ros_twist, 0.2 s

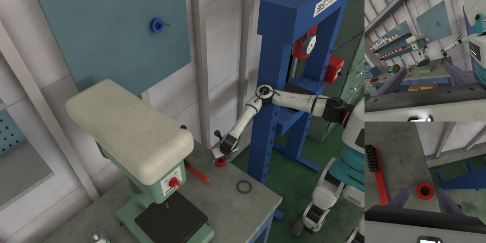R 388 -620 882, -15 -34 -93, -92 40 0, 87. L 362 350 1336, 37 -93 -7, -91 -35 -23, 128. Camera 1128 3 2107, -46 -56 -69, -71 70 -10

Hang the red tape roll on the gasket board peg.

right_twist: {linear: {x: -0.001, y: -0.002, z: -0.052}, angular: {x: 0.00, y: 0.00, z: 0.00}}
right_gripper: {position: 0.087}
left_twist: {linear: {x: 0.000, y: 0.000, z: 0.000}, angular: {x: 0.00, y: 0.00, z: 0.00}}
left_gripper: {position: 0.128}
